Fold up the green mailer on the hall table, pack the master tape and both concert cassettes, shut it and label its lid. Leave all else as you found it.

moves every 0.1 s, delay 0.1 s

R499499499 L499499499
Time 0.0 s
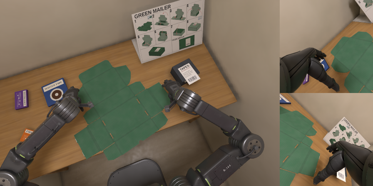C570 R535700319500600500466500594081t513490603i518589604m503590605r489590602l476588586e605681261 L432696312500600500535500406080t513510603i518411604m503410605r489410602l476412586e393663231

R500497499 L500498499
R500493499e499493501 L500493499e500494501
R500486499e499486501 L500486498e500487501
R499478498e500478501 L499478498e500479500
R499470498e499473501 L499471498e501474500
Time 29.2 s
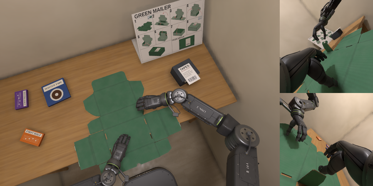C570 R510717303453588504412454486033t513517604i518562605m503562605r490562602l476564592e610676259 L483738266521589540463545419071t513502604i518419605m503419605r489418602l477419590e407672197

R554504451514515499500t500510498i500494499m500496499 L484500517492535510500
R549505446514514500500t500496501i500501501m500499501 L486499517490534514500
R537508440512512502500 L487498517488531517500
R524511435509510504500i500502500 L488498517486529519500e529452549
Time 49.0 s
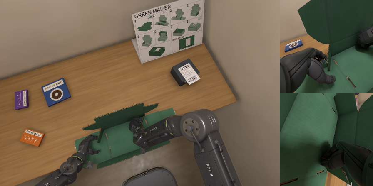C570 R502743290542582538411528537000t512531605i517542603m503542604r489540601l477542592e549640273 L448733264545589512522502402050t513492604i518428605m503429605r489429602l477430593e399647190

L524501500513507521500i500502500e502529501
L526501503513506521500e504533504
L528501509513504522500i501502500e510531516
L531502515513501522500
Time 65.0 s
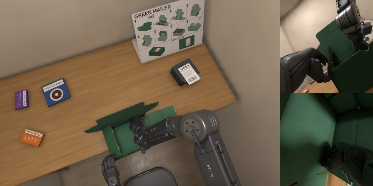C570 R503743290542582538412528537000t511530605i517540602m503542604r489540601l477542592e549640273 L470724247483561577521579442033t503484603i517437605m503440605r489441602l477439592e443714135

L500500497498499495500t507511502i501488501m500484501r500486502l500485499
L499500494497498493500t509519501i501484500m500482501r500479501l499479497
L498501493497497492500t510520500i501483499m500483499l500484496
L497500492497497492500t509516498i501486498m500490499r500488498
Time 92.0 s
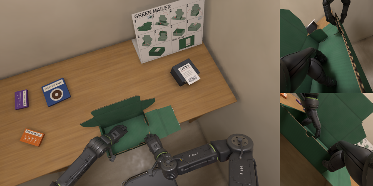C570 R511733266488597520453477585003t511533602i517550604m503547603r489548602l477550592e602693252 L476743275500600501430501428062t511500605i515428605m503425605r489421602l477420590e416686200

Rt505510497i500495499m500502501e504535462
Rt504505499i500497499
R502499502t502502499i500498499
R505495506502502503500t500501500i500499500m500499500
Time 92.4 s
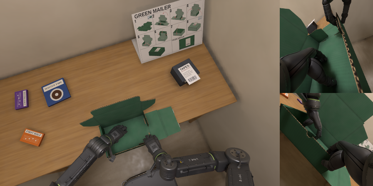C570 R511733266489598519454478586005t514533603i518551605m503549604r489548602l477550592e603702243 L476743275500600501430501428062t511500605i516427605m503424605r489421602l477420590e416686200

R509488510502504506500t499500500i500500499r500501500l500501500
R513482512502506509500t499500500i500501500m500501500r500502500l500502500
R515478511502508509500t498501499i500502500m500502500r500503500l500503500
R515476508501509510500t498502498i500502500m500503500r500503500l500503500e514495493
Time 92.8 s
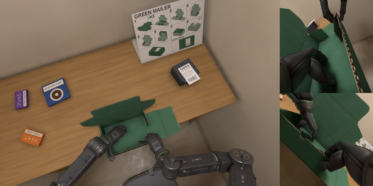C570 R513729268484596521459474587011t514527604i518553605m503549604r489550602l477551592e605701243 L476743275500600500430501428062t512500605i516427605m503424605r489421602l477420590e416686200

R513475505501510509500t498498498i500506500m500506500r500507500l500507500e508513476
R510481504t499490499i500512500m500512501r500512500l500510500e504517473
R507490502500505503500t499482500i500516501m500514502r500516500l499514500
Rt500479501i500518500m500518501r500519500l499519499
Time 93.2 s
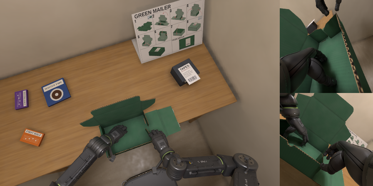C570 R517722270478595524469470590027t512521603i518562605m503558604r489559602l477560592e609702238 L476743275500600500430501428062t512500605i516426605m503424605r489421602l477420590e416686200

Ri500511500m500515500
Rm500510500
hold
hold
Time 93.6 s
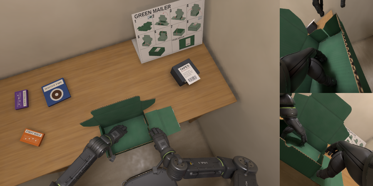C570 R518722270478595524470470591060t512503604i518576605m503576605r489576602l476577591e609704235 L476743275500600500430501428062t512500605i516426605m503424605r489421602l477420590e416686200

hold
R501500500
R502500500
hold
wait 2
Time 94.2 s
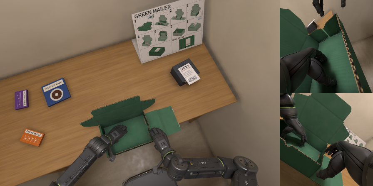C570 R518722270478595524470470591060t512503604i518576605m503576605r489576602l476577591e609704235 L476743275500600500430501428062t512500605i516426605m503424605r489421602l477420590e416686200

R521508498507506506500t500499501i500502500m500502500r500502500l500502499
R541516495514511511500t500493501i500507500m500507500r500508500l500506497
R557523491522511511500t500488499i500510500m500513500r500512500l501507497
R563525488526506507500t501489499i500508500m500512500r500509500e556465458
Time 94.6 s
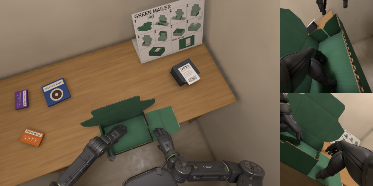C570 R525724270474591533479461590070t512498605i518581605m503580606r489581603l477579590e615702230 L476743275500600500430501429062t512500605i516426605m503424605r489421602l477420590e416686200

R563526488528497498500i500506499r500507499l500506497e550455472
R560528487529490492500t500497499l499505497e541453483
R548536483525491492500e524473484
R535545479522495498500r500501500
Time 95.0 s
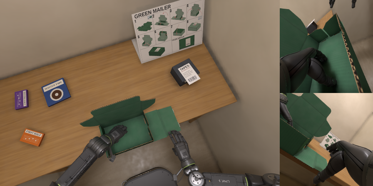C570 R544732267474577558478436574081t513490603i518589604m503590606r489590602l477586587e631690219 L476743275500600500430501428062t512500605i516426605m503424605r489421602l477420590e416686200

R522551479518501506500
R513551482516503514500
R504545490513504520500e473542467
R498539497510504524500e468543465
